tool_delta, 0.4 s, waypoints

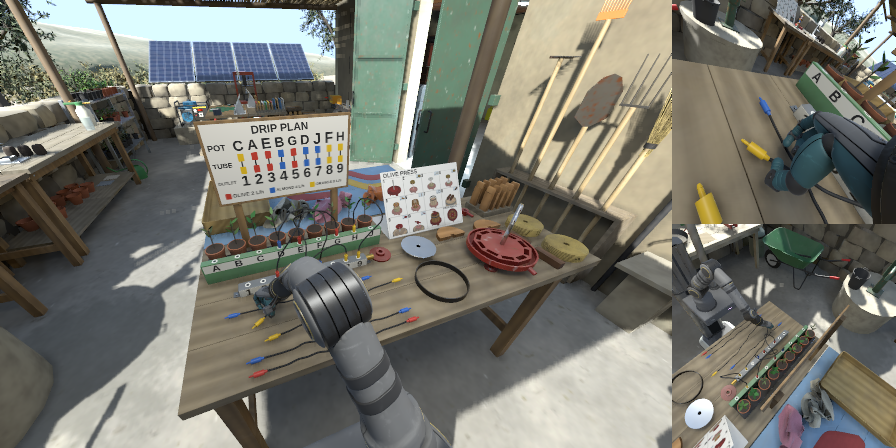R -221 643 453, -13 98 -16, -78 0 63, 11, tips 15 23 90, 15 56 92, 5 37 62. Base. Head -20 34. Camera 1513, 0 57 82, 100 0 0

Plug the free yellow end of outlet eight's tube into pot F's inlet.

R513498536501500496499t500500500i500500500m500500500 B500500500
